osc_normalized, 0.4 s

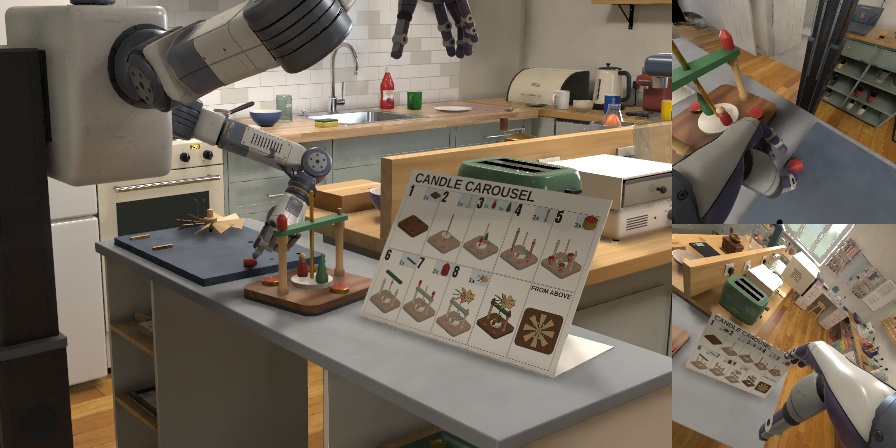R 409 -395 506, 0 0 -100, 100 0 0, 96, tips 15 -12 123, 21 106 124, 4 106 125, -13 107 122, -28 104 102. L 474 199 62, -40 44 -80, 55 81 17, 20, tips 15 -22 125, 15 -71 126, 7 -43 74, -10 -40 66, -21 -39 59. Base. Camera -543 -1424 563, 59 78 -23, 80 -60 0

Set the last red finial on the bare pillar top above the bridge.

[0.000, 0.000, 0.000, 0.000, 0.000, 0.000, -1.00, 0.000, 0.000, 0.000, 0.000, 0.000, 0.000, 0.000, 0.000, 0.000, 0.000, 0.000, 0.000, 0.000, 0.000, 0.000, -0.033, 0.035, -0.136, 0.000, -0.001, -0.014, 0.59, 0.000, 0.000, 0.000, 0.000, 0.000, 0.000, 0.000, 0.000, 0.000, 0.000, 0.000, 0.000, 0.000, 0.000, 0.000, 0.000, 0.000, 0.000]
